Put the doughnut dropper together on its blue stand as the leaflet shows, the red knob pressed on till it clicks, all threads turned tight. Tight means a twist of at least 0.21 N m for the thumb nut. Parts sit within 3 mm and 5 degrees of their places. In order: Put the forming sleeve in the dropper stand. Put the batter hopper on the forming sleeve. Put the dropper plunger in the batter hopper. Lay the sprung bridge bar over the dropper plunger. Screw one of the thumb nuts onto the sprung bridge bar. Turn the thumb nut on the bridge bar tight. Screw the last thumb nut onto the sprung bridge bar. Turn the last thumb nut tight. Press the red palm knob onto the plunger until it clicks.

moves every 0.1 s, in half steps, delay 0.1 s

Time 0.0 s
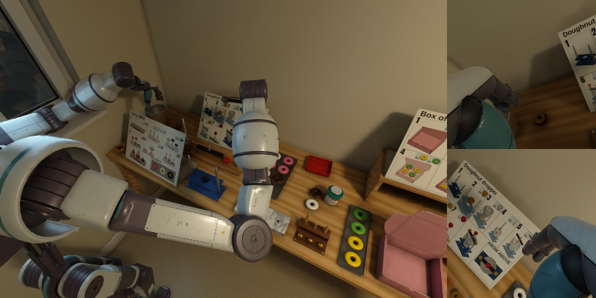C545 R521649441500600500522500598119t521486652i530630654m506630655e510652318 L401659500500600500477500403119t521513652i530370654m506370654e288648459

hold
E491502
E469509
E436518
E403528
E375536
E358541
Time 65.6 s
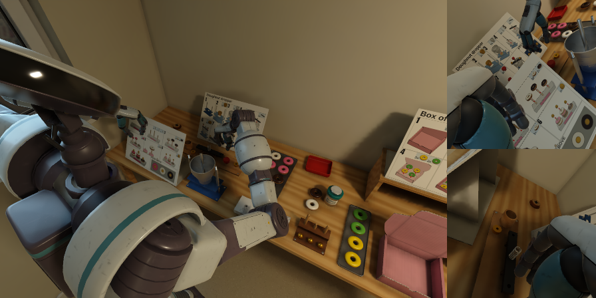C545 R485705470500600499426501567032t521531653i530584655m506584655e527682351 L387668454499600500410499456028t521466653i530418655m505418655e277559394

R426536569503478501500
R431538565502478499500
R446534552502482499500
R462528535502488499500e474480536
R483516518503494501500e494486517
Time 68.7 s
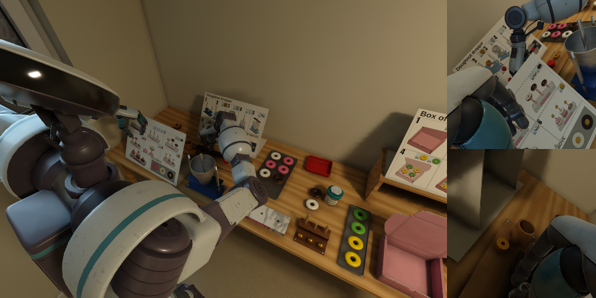C545 R468724486500600500415500552005t521544653i530567654m505572654e515675367 L387668454500600500410500456028t521466653i530418655m505418655e276559394

R501460497
R502428495t501511497m501493497
R500404494i500495498 L500500500
R500390489i500494498
R498386484t502514495i500493497m501492496
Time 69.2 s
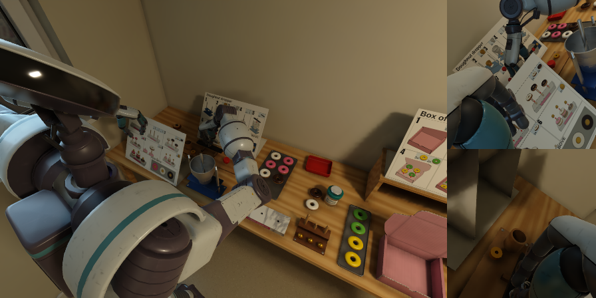C545 R468705484500600501415500552005t522545653i530567654m505573655e520670368 L387668454500600500410500456028t521466653i530418655m505418655e276559394

R498390475498502501500t502516494i499492497m501491496
R499392466t502517494i499491497
R499396455t502517494i499490497m501489496
R497400445i499490496
R496412431e541484479
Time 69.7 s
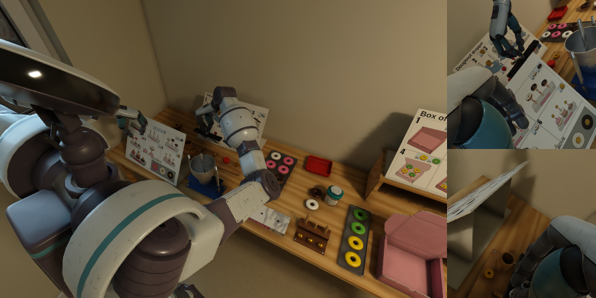C545 R468677474500600500415500553003t522545652i530566654m505573655e528664366 L387668454500600500410500456028t521466653i530418655m505418655e276560394

R496420420
R497434408498500501500
R496448400
R496460394e561486447
R495466392498502501500e566480443
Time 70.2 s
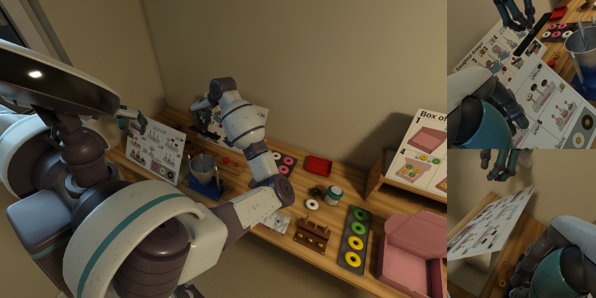C545 R466661449500600501415500553003t522545652i530566653m505572655e541663356 L387668454500600500410500456028t521466653i530418655m505418655e276560394

R497474391e551494440
R494492390
R496510409
R496530441
R497534471t501517494i499492497m502489494
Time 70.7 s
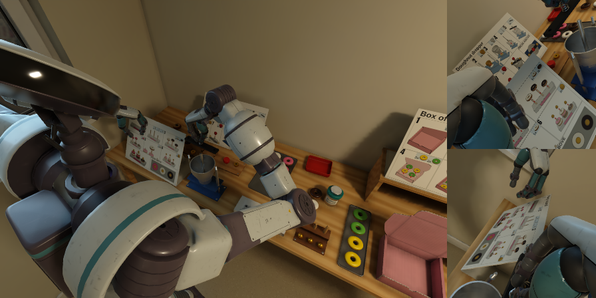C545 R466659426501600501416500554003t522545652i530566653m505572655e550666341 L387668454500600500410500456028t521466653i530418655m505418655e276559394

R499520492
hold
hold
hold
R501500497501498502500
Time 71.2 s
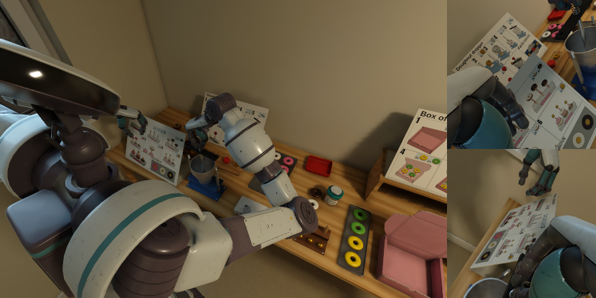C545 R466663424500600500416500554004t522545652i529566654m505573655e550667339 L387668454500600500410500456028t521466653i530418655m505418655e276559394

R503502497501494504500
R505504496501492504500
R503502497501494504500
R502502499503494501500
R501502497503494501500
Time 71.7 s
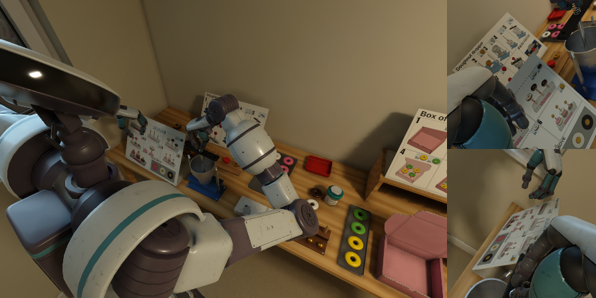C545 R466664423497600502413497549004t522545652i529566654m505573655e550668337 L387668454500600500410500456028t521466653i530418655m505418655e276559394

R501502497501494504500
R499502498501494504500
R500502500
hold
hold
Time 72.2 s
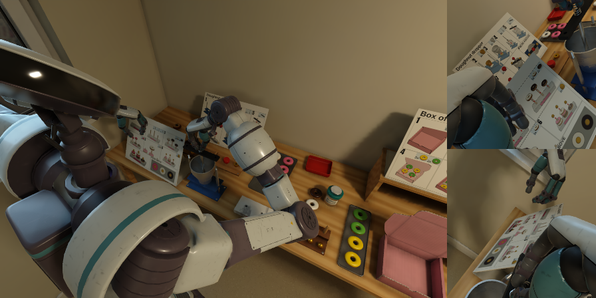C545 R466664423496600503411495545004t522545652i529566654m505573655e550669336 L387668454500600500410500456028t521466653i530418655m505418655e276559394

R498502501500498500500
R499506503
R499510503
R501510502
R500510500t500517494i500492497m501487494
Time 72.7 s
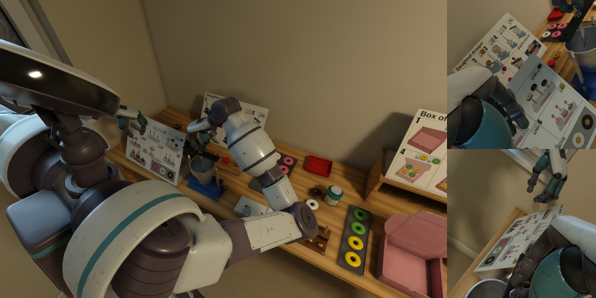C545 R466666423496600503411495545004t522545652i529566654m505573655e550670336 L387668454500600500410500456028t521466653i530418655m505418655e276559394

R500510500
R500512500
R500512500
R500512500
R499512498
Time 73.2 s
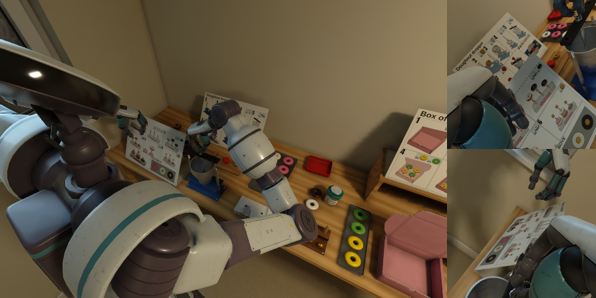C545 R466669424496600503411495545003t522545652i530566654m505572655e550671334 L387668454500600500410500456028t521466653i530418655m505418655e276559394

R499512498
R500510500
R500510500
R500512500
R500512500
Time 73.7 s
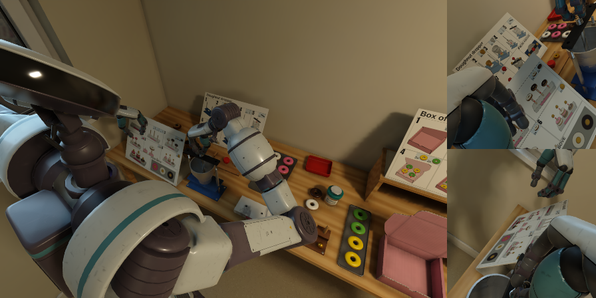C545 R466672423496600503411495545003t522545652i530566654m505572655e549673333 L387668454500600500410500456028t521466653i530418655m505418655e276559394

R500510500
R500510500
R500512500
R500510500
hold
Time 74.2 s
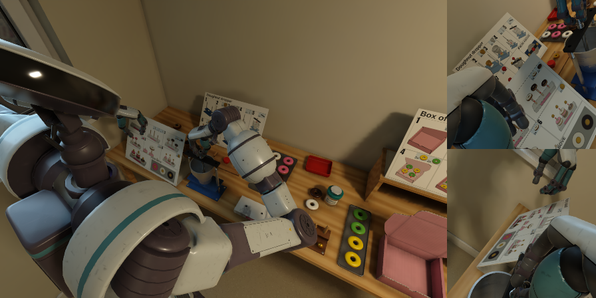C545 R466675423496600503411495545003t522545652i530566654m505572655e549674332 L387668454500600500410500456028t521466653i530418655m505418655e276559394

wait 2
R500502500
R498506501t499517494m502487493
R498508501
R498508501
R500510500
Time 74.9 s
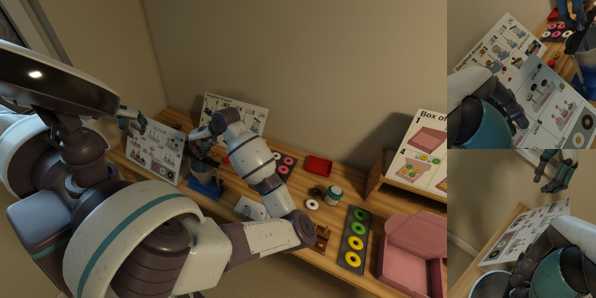C545 R466677424496600503411495545004t522545652i530566654m506573654e548675331 L387668454500600500410500456028t521466653i530418655m505418655e276559394

R500510500
R500500500
hold
R501500502
hold
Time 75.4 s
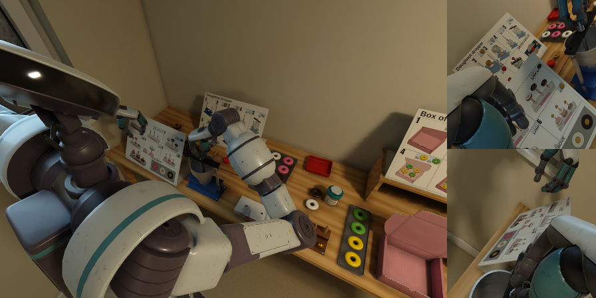C545 R466677424496600503411495545004t522545652i530566653m506573654e548675331 L387668454500600500410500456028t521466653i530418655m505418655e277559394

hold
hold
R500496500
R500490500
hold
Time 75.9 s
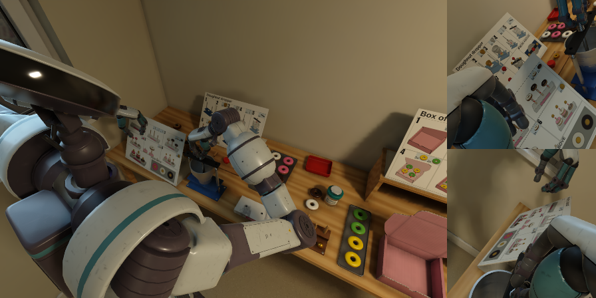C545 R466675424496600503411495545004t522545652i530566653m506573654e549674331 L387668454500600500410500456028t521466653i530418655m505418655e276559394

hold
hold
hold
R500500500501504502500
R502500499501506504500
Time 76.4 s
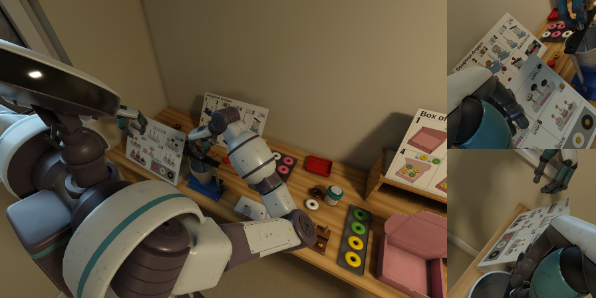C545 R466676424495600503411494546004t521545652i530566653m506573654e549674331 L387668454500600500410500456028t521466653i530418655m505418655e276559394

hold
Rt500517494i499494498
hold
hold
hold
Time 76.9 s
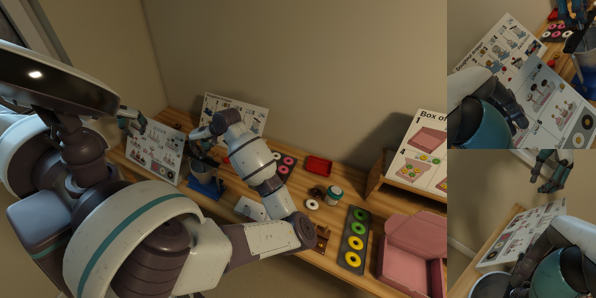C545 R466675423494600504412493547004t522545652i530566654m506573654e549675330 L387668454500600500410500456028t521466653i530418655m505418655e276559394

R498502501499502498500
R498506501
R500508500499500498500
R500510500
R500510500
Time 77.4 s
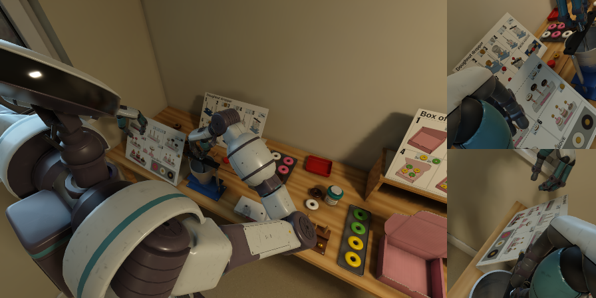C545 R466677423495600503412495547004t522545652i530566654m506573654e548675330 L387668454500600500410500456028t521466653i530418655m505418655e276559394

R500510500
R500510500
R500510500
R500512500
R500512500
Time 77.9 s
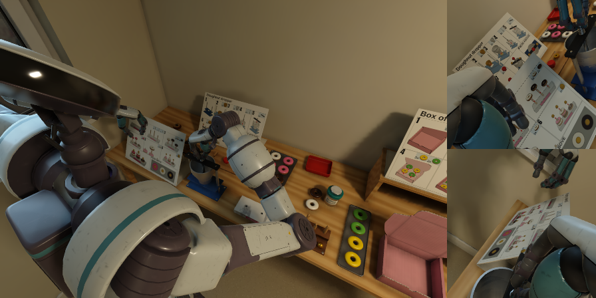C545 R466680424495600503412494547004t522545652i530566654m506573654e548676329 L387668454500600500410500456028t521466653i530418655m505418655e276559394

R500510500
R500510500
R500510500
R500508500
R500504500
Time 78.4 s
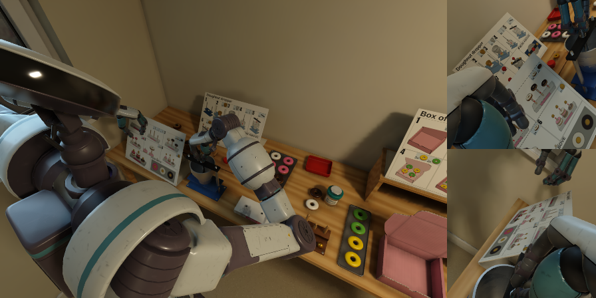C545 R466683424495600503412494547004t522545652i530566654m506573654e548677328 L387668454500600500410500456028t521466653i530418655m505418655e276559394

hold
hold
R500502500500498500500t500509497i499497498m501493497
Rt501500500i500500501m500499500
R500502500500498500500t500499500i500501500m500501500
hold
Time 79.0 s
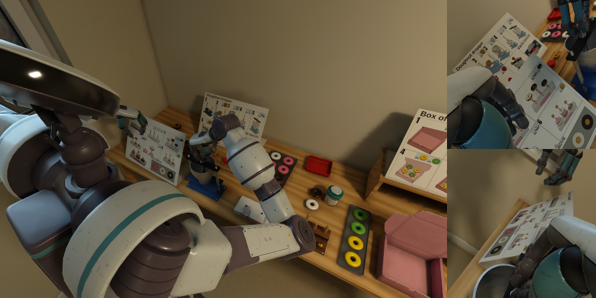C545 R466683423495600503412494546007t522543653i530567654m505574655e548677328 L387668454500600500410500456028t521466653i530418655m505418655e276559394

Rt500499500i500501500
R500496500i500502500m500500499
R500474500500502500500t500495500i500506500m500504499
R500446504t500490500i500516500m500509499
R501422519500494500500t500487500i500518500m501512500
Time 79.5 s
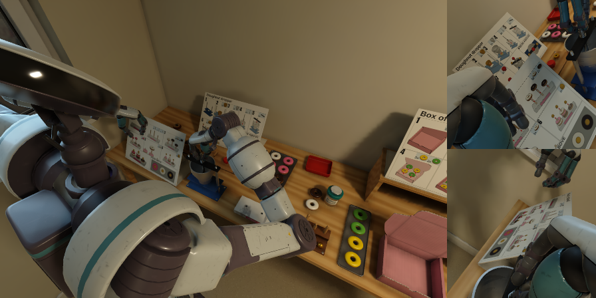C545 R466675424495600503412494547023t522536653i530578654m505581654e548675330 L387668454500600500410500456028t521466653i530418655m505418655e276559394

R501418539499486498500t500488501i500515501m500511501
R503444572497478499500i500508501
R506482601497474499500
R506514612499472496500t500499500
R506532610500472496500
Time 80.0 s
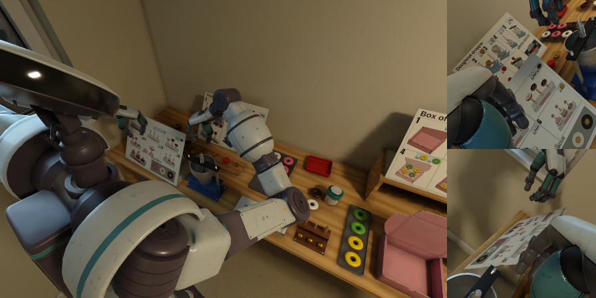C545 R467667443496600501404496529043t521526654i530589655m505590655e544663352 L387668454499600500410499456028t521466653i530418655m505418655e277559394

R498546602500472496500
R489556595501472497500
R477564591501472497500
R468572586500472496500
R456574578502472495500e432468571
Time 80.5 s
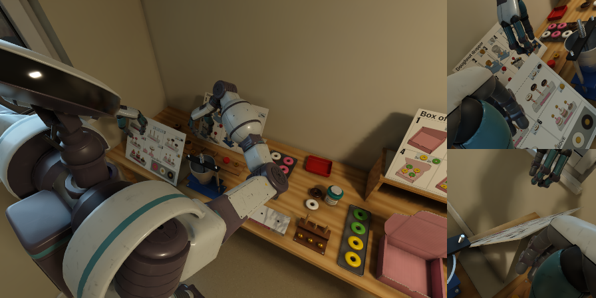C545 R462684471498600499400498500042t522527653i530589655m505590655e527657373 L387668454499600500410499456028t521466653i530418655m505418655e277559394

R446574569502472495500e443448568
R440576561503480497500e452440563
R439580553504488499500e453448554
R443586540e453460543
R448588532e453474534
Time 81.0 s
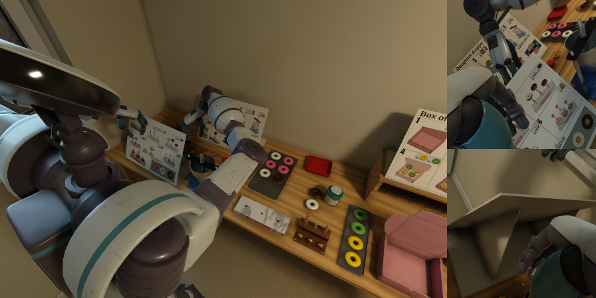C545 R447703484500600499401499487042t521527653i530589655m505590655e512644389 L387668454500600500410499456028t521466653i530418655m505418655e277559394

R468578517e467488520
R485564506e481506507
R498534501e495508498
R499514498502500499500e499508498
hold
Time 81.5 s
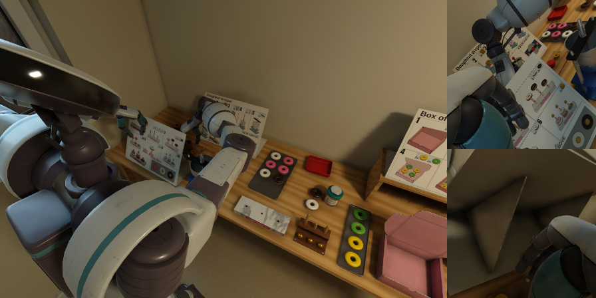C545 R443715486500600500401500487042t522526653i530589655m505590655e506643392 L387668454500600500410500456028t521466653i530418655m505418655e276559394

hold
hold
hold
R502524499
R501548497
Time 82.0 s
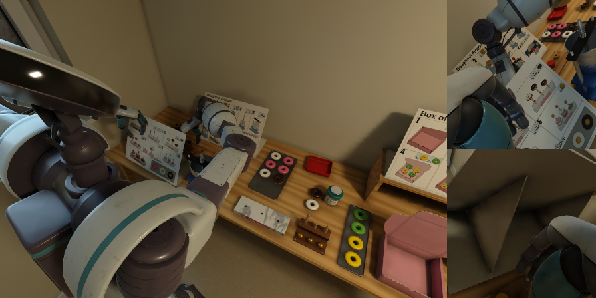C545 R443717486500600500401500487042t522526653i530589655m505590655e506644391 L387668454500600500410500456028t521466653i530418655m505418655e276559394

R499564498
R500564500
R500560500
R497550499
R500528500
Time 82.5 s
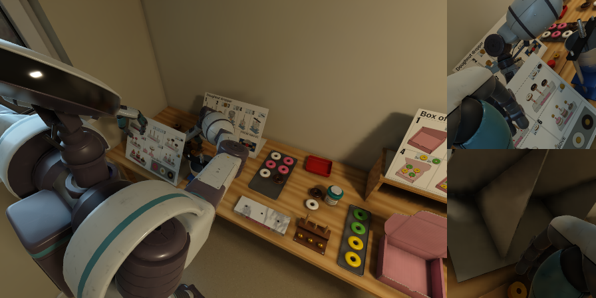C545 R443733486500600500401500487042t522526653i530589655m505590655e499652391 L387668454500600500410500456028t521466653i530418655m505418655e277559394

hold
hold
R500500500
Rt500503500i500497500m500498500e501494502
Rt500506500i500494500m500495500
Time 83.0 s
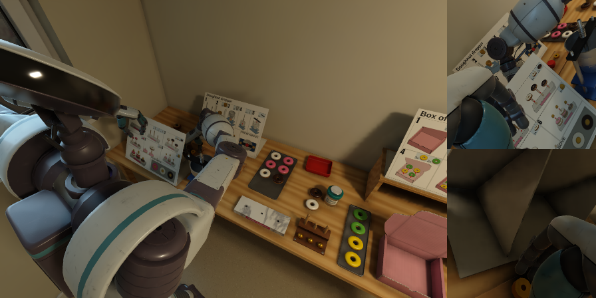C545 R443734486500600500401500487042t522527653i530589655m505590655e498652391 L387668454500600500410500456028t521466653i530418655m505418655e276559394

Ri500494500m500495500
Rt500505500i500494500m500495500
Rt500505500i500494500m500495500
Ri500493500m500495500
Rt500504500i500493500m500494500
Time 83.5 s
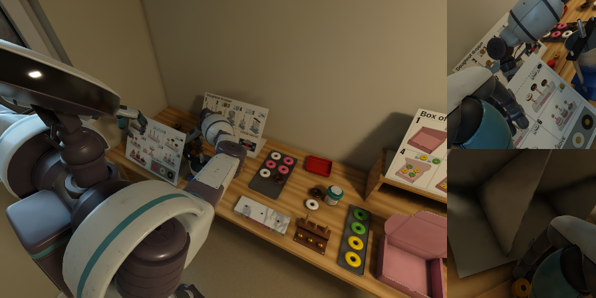C545 R443734486500600500401500487024t522535653i530579655m505581655e498651391 L387668454500600500410500456028t521466653i530418655m505418655e276559394

Rt500505500i500493500m500494500
Rt500501499i500497499m500499499
Rt500505498i499496498m500499499
Rt500510497i499494497m501498498
Rt501513497i499492498m501497499
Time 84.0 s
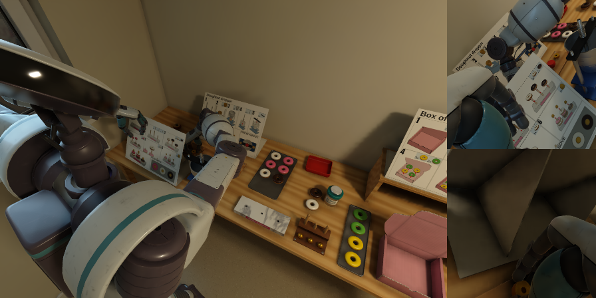C545 R443734486500600500401500487019t522537653i530575655m505579654e498651391 L387668454500600500410500456028t521466653i530418655m505418655e276559394

R500494500
R502474499m500496499
R506446498i500492497
R512418493e555468493
R518402486500502500500e569460489
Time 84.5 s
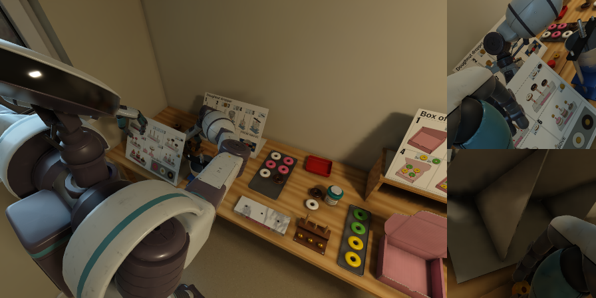C545 R444724485501600501401501487018t522537653i530574655m506579654e505648390 L387668454500600500410500456028t521466653i530418655m505418655e276559394

R522404480500510500500e576464480
R521416478499518503500e578472473
R520428479499528503500e575478467
R518438480499536503500e574480464
R519438482501538502500e571476463
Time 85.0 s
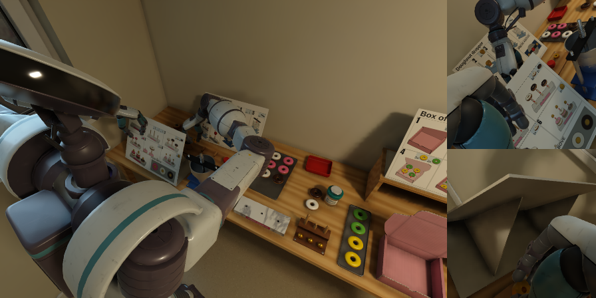C545 R449702480501600501400501507018t522537653i530574655m506578654e525640383 L387668454500600500410500456028t521466653i530418655m505418655e276559394

R518440480501538502500e565474463
R515442479499538503500e561472464
R515440479499538503500
R514444477501538502500
R516440474501538502500
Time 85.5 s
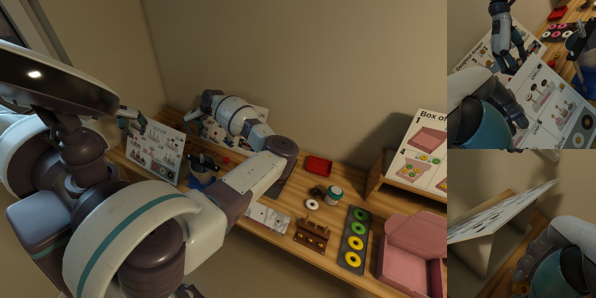C545 R454685474500600501410500544018t522537653i530574655m506578654e542632374 L387668454500600500410500456028t521466653i530418655m505418655e276560394

R512440471500538500500
R511444470500538500500
R505446465501536502500e542454470
R504450462501536502500
R499454455500538500500
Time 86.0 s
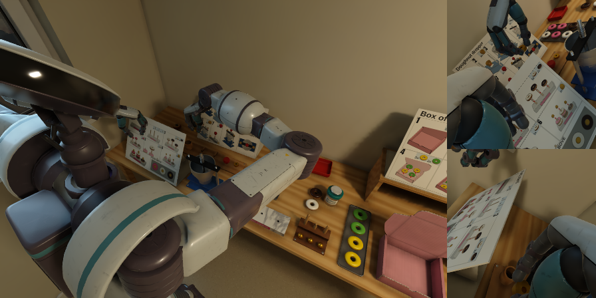C545 R456672466500600501428500569018t522537653i530574655m506578654e553620366 L387668454500600500410500456028t521466653i530418655m505418655e276559394

R494462448498538501500
R488474442499538503500
R485486441500538500500
R482498440500538500500
R480508441500538500500
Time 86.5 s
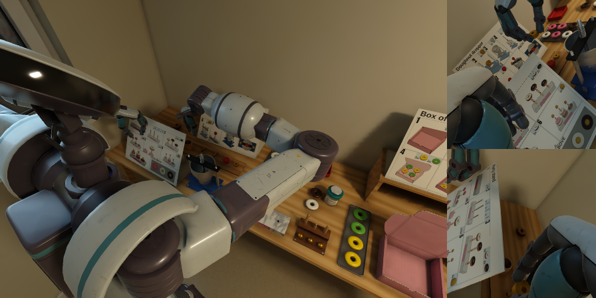C545 R453667449500600501459499591018t522537653i530574655m506578654e559617360 L387668454500600500410500456028t521466653i530418655m505418655e276559394

R480520441498538501500
R481526443498538501500e493520503
R483534447499534498500
R483542453499530498500
R487550467499518498500
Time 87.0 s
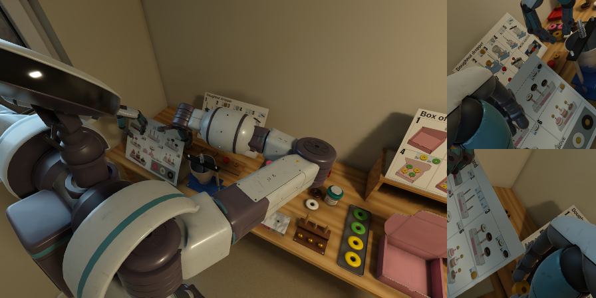C545 R449674436499600500487499599018t522537653i530574655m506578654e558624359 L387668454500600500410500456028t521466653i530418655m505418655e276559394

R493548481
R499532492
hold
hold
hold
R494506502
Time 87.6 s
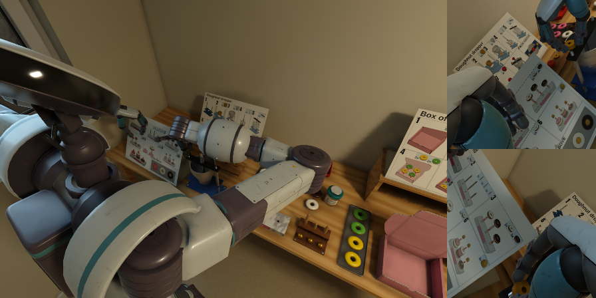C545 R448681433500600500490500600018t522537653i530574655m506578654e557629359 L387668454500600500410500456028t521466653i530418655m505418655e276559394

R493508505
R495506504
R499502503
hold
hold
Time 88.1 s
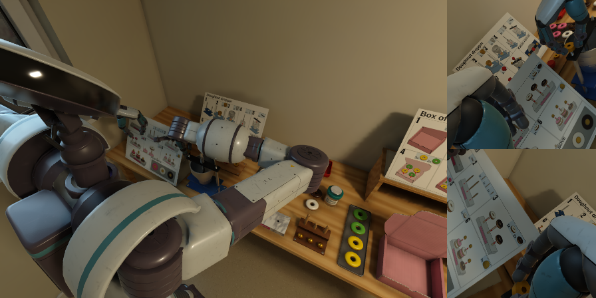C545 R447682434500600500490500599018t522537653i530574655m506578654e556630360 L387668454500600500410500456028t521466653i530418655m505418655e276559394

hold
R500504500e502496499
R500508500
R503508501
R502510499
R500508500
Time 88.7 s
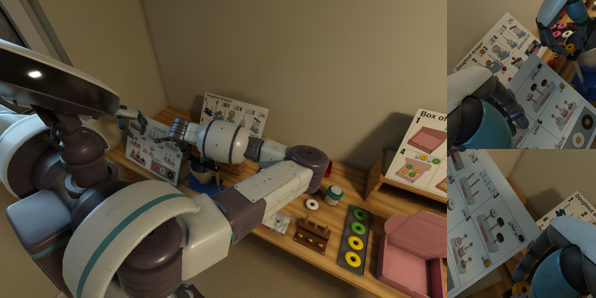C545 R448684434500600500490500599018t522537653i530574655m506578654e556630359 L387668454500600500410500456028t521466653i530418655m505418655e276559394

R500508500
R500508500
R500510500
hold
hold
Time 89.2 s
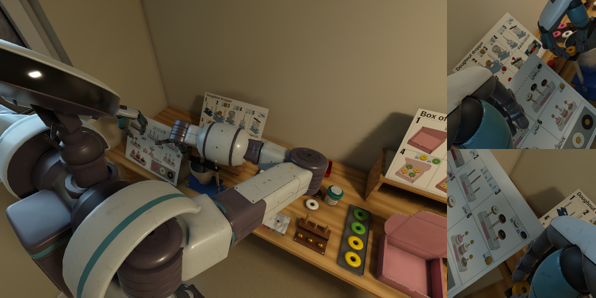C545 R448686434500600500490500600018t522537653i530574654m505578654e556632359 L387668454500600500410500456028t521466653i530418655m505418655e276559394

Rt501508498i500496499m500497499
R500500500500498500500t500503500i500498500m500499500
Rt500499500i500501500m500501500
hold
Rt500499500m500501500
R503502503t500499500i500501500m500501500
R523504519t500497500i500503500m500503500
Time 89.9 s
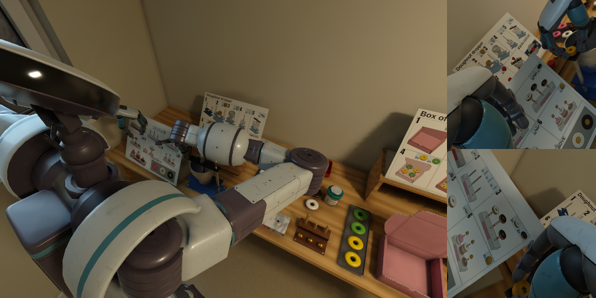C545 R448686434500600500489500599022t521535653i530575655m505580655e556631359 L387668454500600500410500456028t521466653i530418655m505418655e276559394

R535506533500502500500t500495500i500508500m500505500e511494489
R495504526t500497500i499510500m500504500e489500515
R446502505t499502499i499506500e464510540
R433502469e470514532
R464500448t504508499i500499500e494512502
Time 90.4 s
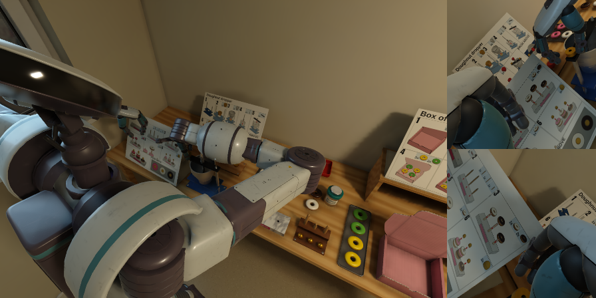C545 R444687436500600500490500599037t520527653i530585655m505585655e553632362 L387668454499600500410499456028t521466653i530418655m505418655e277559394

R529500460e532498461
R581500493t500503500e551486439
R575500530m500495499e533482463
R527502552e499492507
R465502542e468502543
